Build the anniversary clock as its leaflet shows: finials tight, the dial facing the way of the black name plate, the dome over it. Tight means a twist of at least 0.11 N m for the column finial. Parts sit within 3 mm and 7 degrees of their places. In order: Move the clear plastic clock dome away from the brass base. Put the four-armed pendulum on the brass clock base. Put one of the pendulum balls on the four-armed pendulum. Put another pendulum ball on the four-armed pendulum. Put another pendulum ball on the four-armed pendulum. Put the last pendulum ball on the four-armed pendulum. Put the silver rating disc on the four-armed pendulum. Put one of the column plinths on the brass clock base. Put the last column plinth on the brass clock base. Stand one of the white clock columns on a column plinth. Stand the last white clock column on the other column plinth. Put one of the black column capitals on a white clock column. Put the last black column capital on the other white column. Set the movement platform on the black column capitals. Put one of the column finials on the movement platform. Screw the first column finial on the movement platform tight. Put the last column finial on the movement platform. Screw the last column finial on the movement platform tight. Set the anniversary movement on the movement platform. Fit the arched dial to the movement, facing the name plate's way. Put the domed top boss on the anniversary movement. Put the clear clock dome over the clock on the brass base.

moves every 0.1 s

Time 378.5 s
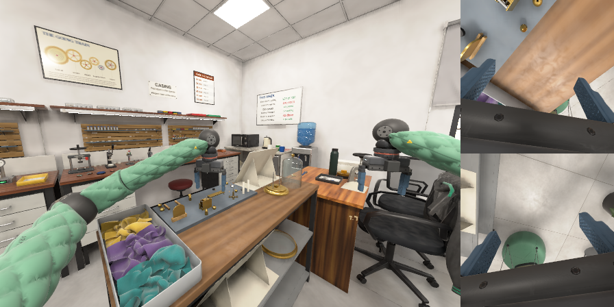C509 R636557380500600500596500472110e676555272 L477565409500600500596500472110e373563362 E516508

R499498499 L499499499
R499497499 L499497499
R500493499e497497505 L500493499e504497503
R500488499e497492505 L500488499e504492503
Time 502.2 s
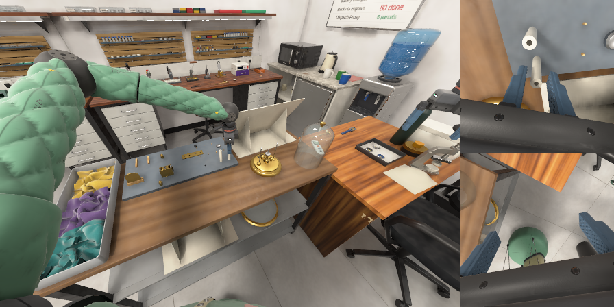C541 R662572354500600501588500453110e692549234 L497631403500600500497500600029e389527359 E504541

L499499499
hold
hold
L499498499
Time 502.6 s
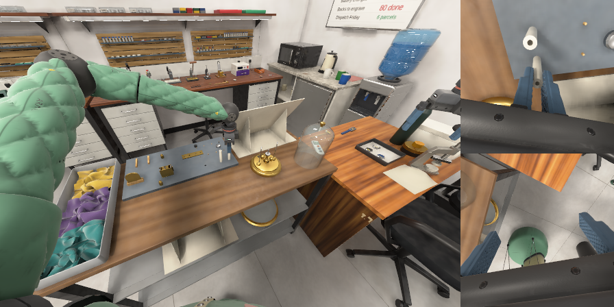C541 R662572354500600501588500453110e692549235 L497631403499600500497500600013e389527359 E504541

L499493499500500499495
L499487499
L498476499500500500500
L499469499
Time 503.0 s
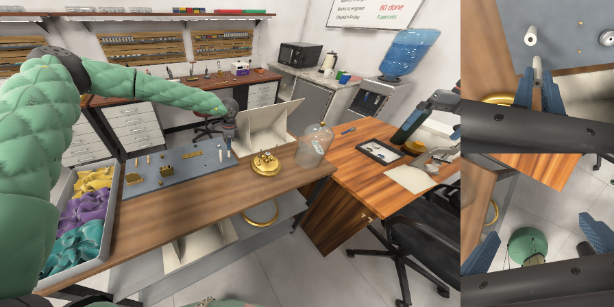C542 R662572354500600501588500453110e692549234 L497627403500600500497500600012e387525357 E504541

L500469499
L499474499
L499485499e506495501
L499493499
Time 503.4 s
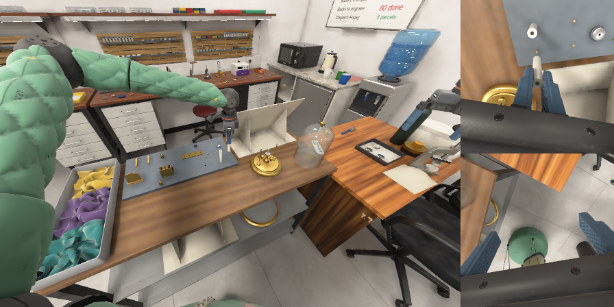C541 R663572354500600501588500453110e692549235 L497616404500600500497500600012e386520356 E504541

hold
hold
L499489499
L499477499
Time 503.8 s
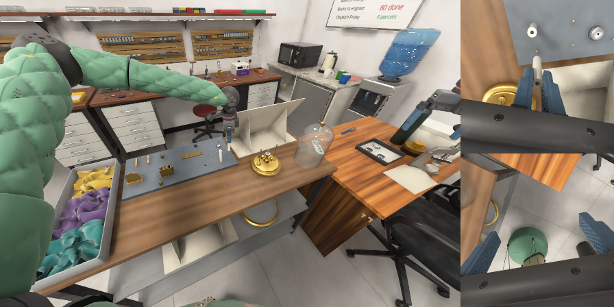C542 R662572354500600501588500453110e692549234 L497614403500600500497500600012e386519356 E504541

L499462499
L500452498e504482496
L508447498500503500500e511479498
L520452497500507500500e521483503
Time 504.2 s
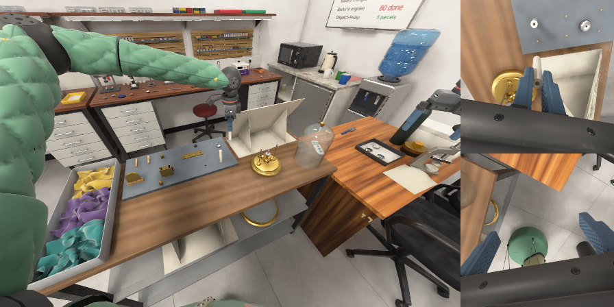C541 R663572354500600501588500453110e692549234 L499598403500600500499500600012e386511353 E504541

L535461497500510500500e534488509
L546471497500511500500e544493513
L552481496500512500500e550499516
L551487496500512500500e550502515
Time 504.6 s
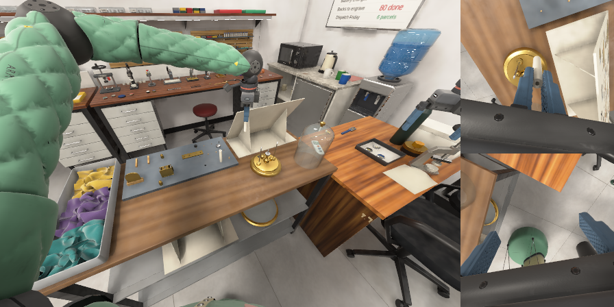C541 R663572354500600501588500453110e692549235 L519585402499600500516500599012e400505356 E504541

L552491495500512500500e552504514
L554493495501512499500e555506514
L553499495501513499500e555510513
L551505495501513500500e555514512
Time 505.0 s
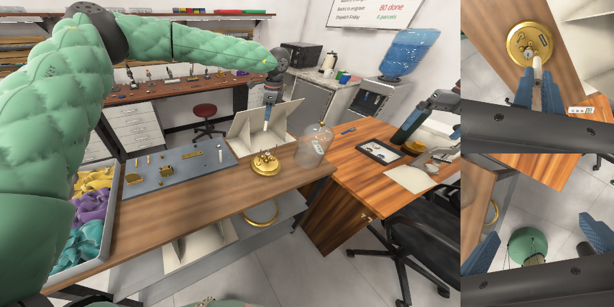C541 R662572354500600501588500453110e692549235 L542583400500600500534500594012e420506360 E504541

L544518496500513500500e549521511
L534528497500512499500
L519528498500508499500
L506520499
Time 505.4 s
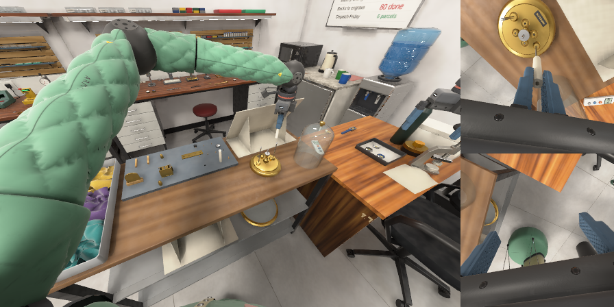C542 R662572354500600501588500453110e691549235 L554594399500600500547500588012e433513364 E504541

L499509499501501500500
hold
L499498498
hold
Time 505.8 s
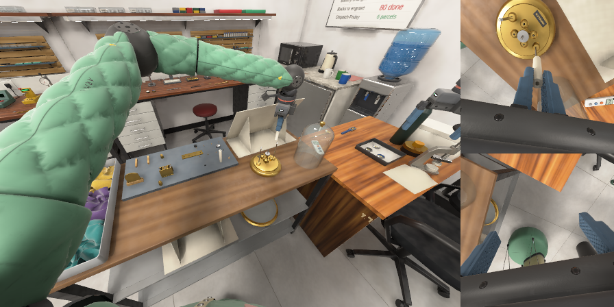C541 R662572354500600501588500453110e692549235 L554596399499600501548500588012e434514364 E504541

hold
hold
hold
hold
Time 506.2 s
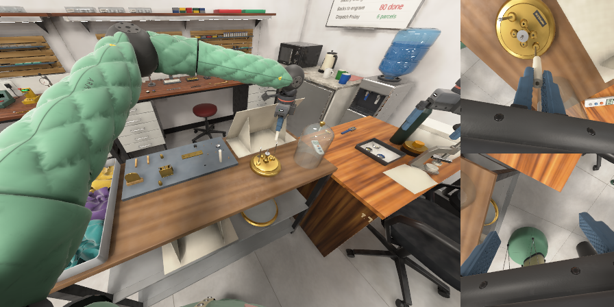C542 R662572354500600501588500453110e691549235 L554596399499600501548500588012e434514364 E504541

hold
hold
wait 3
L498498499
hold
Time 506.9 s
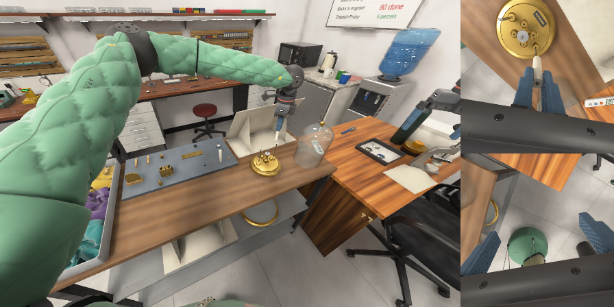C541 R662572354500600501588500453110e691549235 L554596399499600501548500588012e434514364 E504541

hold
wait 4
L501500497
L504502496
L504503496
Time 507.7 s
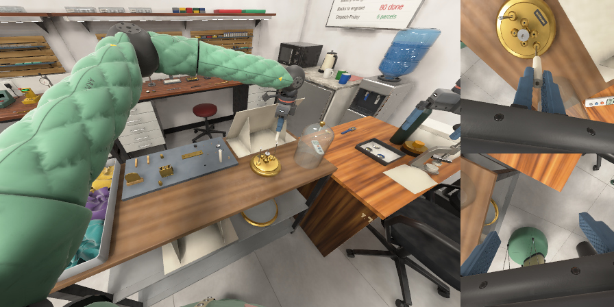C541 R662572354500600501588500453110e691549235 L555596399499600501548500588012e435514364 E504541

L502503497
L500503498
L499503499500500499500
L499503499
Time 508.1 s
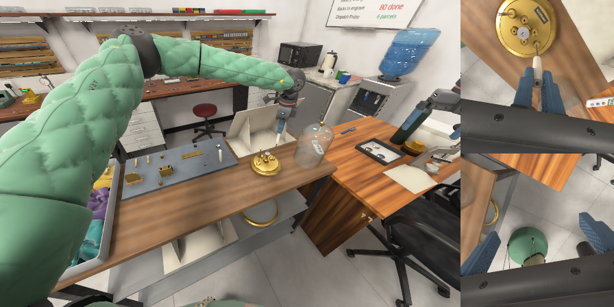C541 R662572354500600501588500453110e691549235 L556598398500600501548500588012e436516365 E504541

L499504499
L499511499
L499518499
L499525499
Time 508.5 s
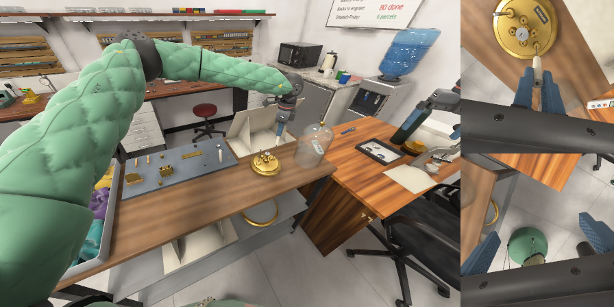C541 R662572354500600501588500453110e691549235 L556603398500600501548499588012e436518365 E504541

L498528499e512519505
L498528499
L499528498
L499528499
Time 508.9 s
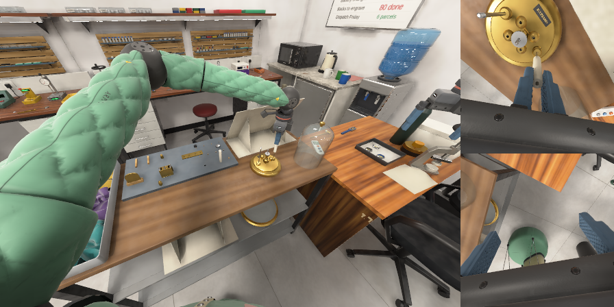C541 R662572354500600501588500453110e691549235 L556614398500600500548500588012e437525367 E504541

L499525499
L498518499
L499508499
L499502499
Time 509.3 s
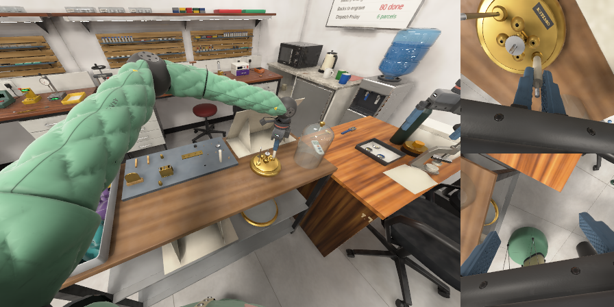C542 R662572354500600501588500453110e691549234 L556624398500600501548500588012e438529368 E504541

hold
hold
L499499499500500500515
L499499499500500500512
hold
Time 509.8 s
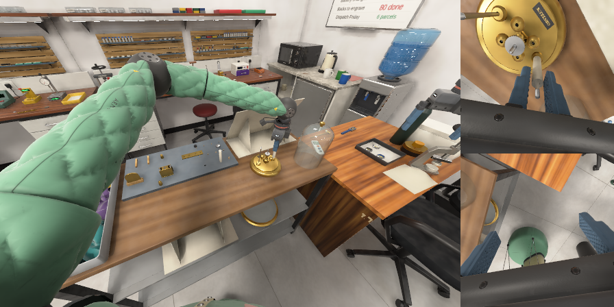C541 R662572354500600501588500453110e691549235 L556625398500600501548500588028e438529368 E504541

hold
L499493499
L498484499
L498471499
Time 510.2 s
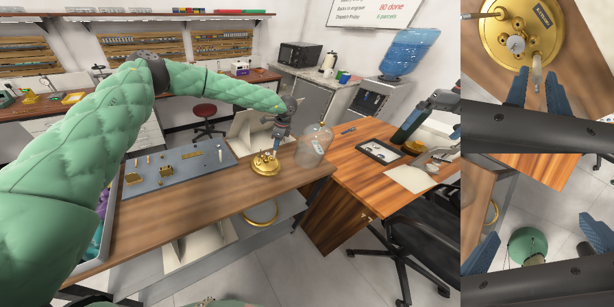C542 R662572354500600501588500453110e691549234 L556621398500600501548499588024e438528367 E504541

L498459499e503482496
L489454499500501500506
L473458498500503500500
L457467499500504500500
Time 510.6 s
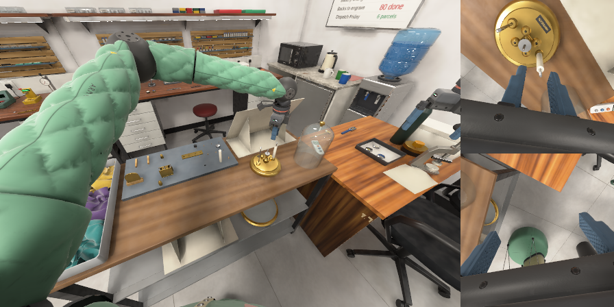C541 R662572354500600501588500453110e691549235 L548604398500600501550499587030e431518365 E504541

L448478500500505500500
L444489499499505500500
L443493499499505500500e457500493
L442496499500505501500e456500491
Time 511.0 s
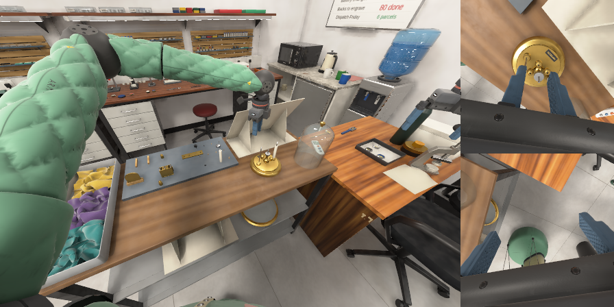C542 R662572354500600501588500453110e692549235 L526599398501600501556499583030e410515362 E504541

L443498498500505501500e457503490
L443501498499505500500e457507489
L444504499499505500500e458509488
L444512500500505500500e460513488
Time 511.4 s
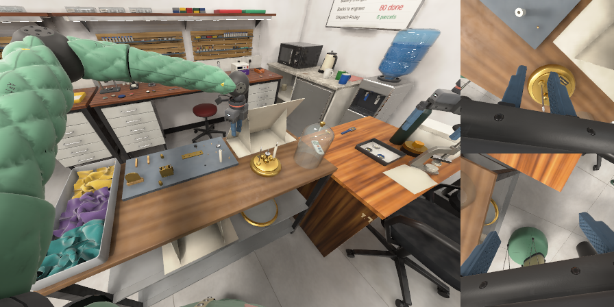C541 R662572354500600501588500453110e692549235 L503601399500600500562499578030e389516356 E504541

L447521499500506501500e463517489
L456530499500505501500e473521493
L469539499500505500500e485524499
L482540499e494523503
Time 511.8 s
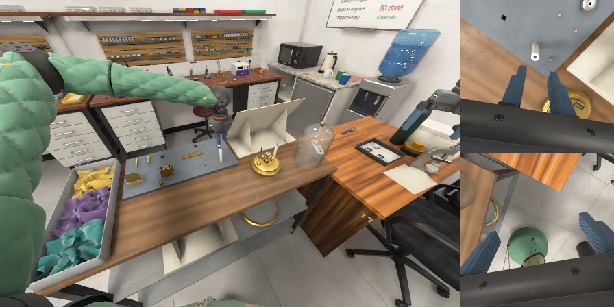C541 R663572354500600501588500453110e692549235 L487615399500600500568500573030e375523352 E504541

L492530499500502500500
L497517499
L498506498
L498500498500500500500
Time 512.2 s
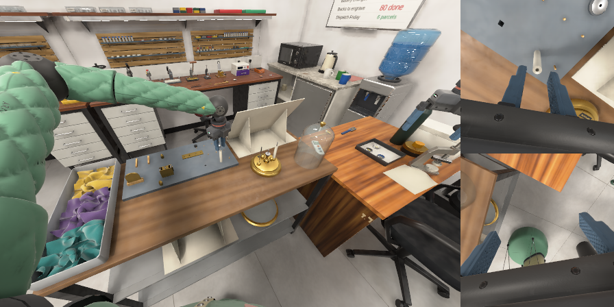C542 R663572354500600501588500453110e692549234 L486622399500600500569500573030e374527352 E504541

hold
hold
L499505500
L500511500
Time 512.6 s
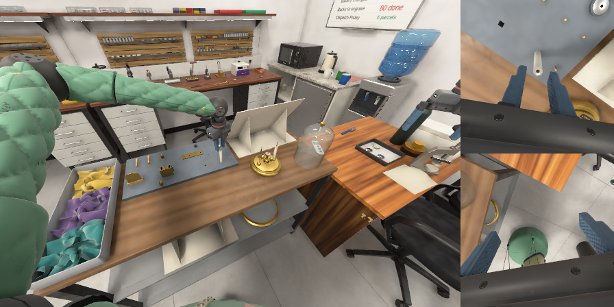C541 R663572354500600501588500453110e692549235 L486624399500600500569500573030e374528352 E504541

L499517499
L499518499
L499515499
L499509498
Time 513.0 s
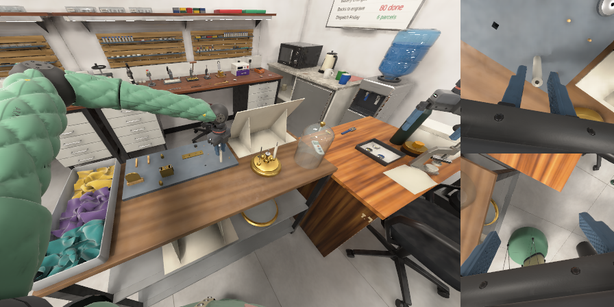C541 R663572354500600501588500453110e692549234 L486631399500600500569500573030e375532353 E504541

L499503498
L499500499
hold
L499499499500500500477
hold
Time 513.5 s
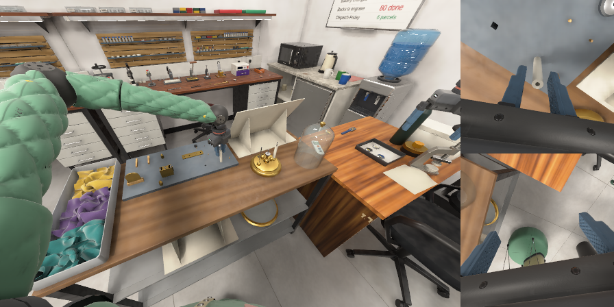C541 R663572354500600501588500453110e692549235 L486631399500600500569500573030e375533354 E504541

hold
hold
hold
hold
L499495499500500500495
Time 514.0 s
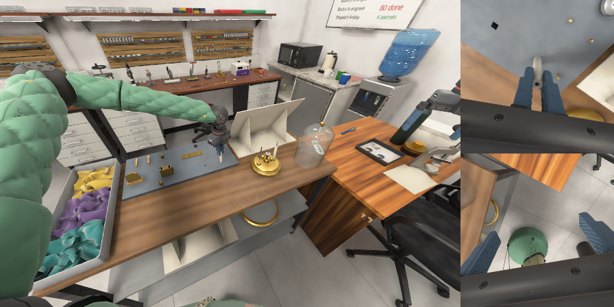C541 R663572354500600501588500453110e692549235 L486632399500600500569500573012e375533354 E504541

L499490499
L499482499e505492501
L499473499e503487499
L499468499
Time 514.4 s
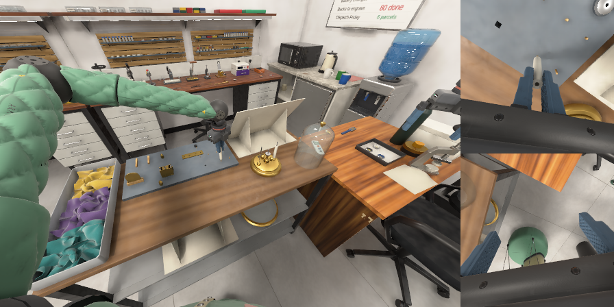C542 R663572354500600501588500453110e692549234 L486625399500600500569500573012e375528353 E504541

L499470499
L499479499
hold
L498497500
